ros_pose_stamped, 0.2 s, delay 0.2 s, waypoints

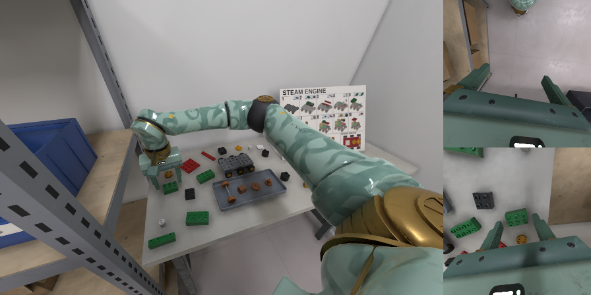R 574 -149 42, 0 0 -100, 30 95 0, 62. L 225 463 152, 0 -1 -100, -86 50 0, 110. Base. Head -42 36. Camera 205 -58 429, 60 -54 -59, -67 -74 0
right_pose: {position: {x: 0.5738, y: -0.1492, z: 0.0417}, orientation: {x: -0.152, y: -0.988, z: -0.001, w: 0.002}}
right_gripper: {position: 0.0621}
left_pose: {position: {x: 0.2251, y: 0.4634, z: 0.1519}, orientation: {x: 0.498, y: -0.867, z: 0.002, w: 0.004}}
left_gripper: {position: 0.1100}
base: {forward: 0.0000, left: 0.0000, turn_left: 0.000}
head: {pan: -0.733, tilt: 0.627}

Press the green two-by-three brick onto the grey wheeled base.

right_pose: {position: {x: 0.5754, y: -0.1497, z: 0.0311}, orientation: {x: -0.150, y: -0.989, z: 0.003, w: -0.003}}
left_pose: {position: {x: 0.2254, y: 0.4636, z: 0.1519}, orientation: {x: 0.494, y: -0.869, z: 0.002, w: 0.002}}
base: {forward: 0.0000, left: 0.0004, turn_left: 0.001}
head: {pan: -0.733, tilt: 0.626}
